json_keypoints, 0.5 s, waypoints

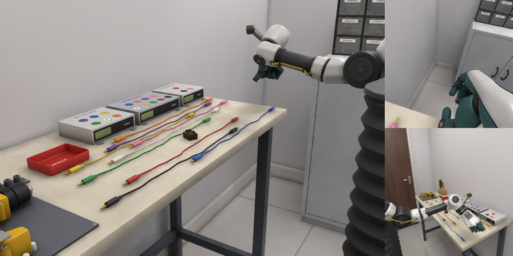R 673 -237 89, 46 7 -88, 18 -98 1, 13, tips 17 27 106, 18 67 108, 6 43 74, -10 40 66, -22 39 60. Base. Camera -157 883 390, 69 -65 -33, -69 -73 -1
{"arm": {"points": [617.6, -245.2, 195.6, 670.1, -220.6, 89.3, 675.9, -253.1, 89.7], "thumb": [17.1, 27.0, 106.4], "index": [17.5, 66.8, 107.6], "middle": [6.0, 43.4, 74.0], "ring": [-9.7, 39.9, 66.2], "little": [-21.6, 39.4, 59.9]}, "base": [0.0, 0.0, 0.000]}

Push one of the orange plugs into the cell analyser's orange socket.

{"arm": {"points": [617.7, -245.3, 195.5, 671.1, -226.9, 89.1, 674.7, -246.9, 89.4], "thumb": [18.5, 36.1, 103.3], "index": [19.4, 56.7, 103.7], "middle": [6.0, 43.4, 73.5], "ring": [-10.2, 40.6, 64.1], "little": [-20.9, 38.9, 57.8]}, "base": [0.2, -1.1, 0.006]}
